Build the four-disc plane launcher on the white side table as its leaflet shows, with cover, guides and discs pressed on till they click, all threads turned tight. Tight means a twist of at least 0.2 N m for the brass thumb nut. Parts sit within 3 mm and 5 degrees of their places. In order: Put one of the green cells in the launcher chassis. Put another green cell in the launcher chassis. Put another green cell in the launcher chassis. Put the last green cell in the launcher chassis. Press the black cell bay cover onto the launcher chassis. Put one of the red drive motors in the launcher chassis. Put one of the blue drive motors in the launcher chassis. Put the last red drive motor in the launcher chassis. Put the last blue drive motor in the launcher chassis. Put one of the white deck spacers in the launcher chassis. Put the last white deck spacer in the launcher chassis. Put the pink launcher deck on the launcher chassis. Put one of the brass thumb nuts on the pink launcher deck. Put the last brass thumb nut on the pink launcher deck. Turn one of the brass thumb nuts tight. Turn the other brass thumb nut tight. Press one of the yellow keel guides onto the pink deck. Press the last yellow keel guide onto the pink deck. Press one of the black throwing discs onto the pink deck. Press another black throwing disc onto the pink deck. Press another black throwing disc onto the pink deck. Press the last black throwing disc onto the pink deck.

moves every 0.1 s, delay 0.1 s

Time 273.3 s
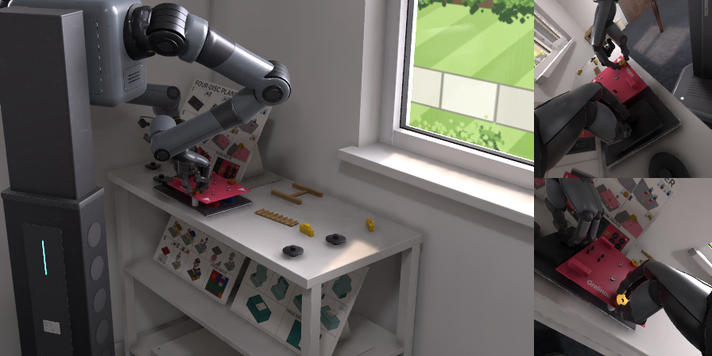C519 R450687770499600500579501561017t513530623i525563624m506564624r487540560e506599723 L437691812500600500437500577009t516467623i524443625m506442625r486457556e353612792

R500500500500518500500m500483492
R500500499500519500500
R500500498500519500500t512533486m500482492r500501499e491512501
R500501498499519500500
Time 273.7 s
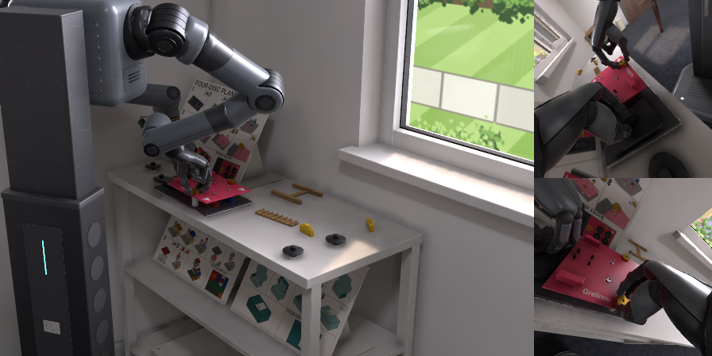C519 R450687770499600500591501541016t512530623i525562624m506565625r487541557e502604723 L437691812500600500437500577009t516467623i524443625m506442625r486457556e353612792

R500501497499518500500 L499504501
R500500496499518500500t508531487i499487495m500479491r500501500
R500501496499515500500
hold
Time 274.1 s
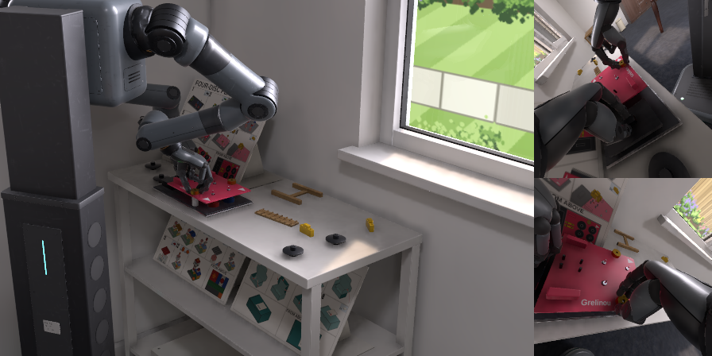C519 R450687771499600500599501514015t515531623i525560624m506566625r486543557e499609723 L437691812500600499437500577009t516467623i524443625m506442625r486457556e353612792

hold
Rt507524491i499491497m500483493
Rt502508498i500497499m500494498
Rt500499500i500501500m500501500
Rt500499500i500501500m500501500
Rt500498500i500501500m500501500
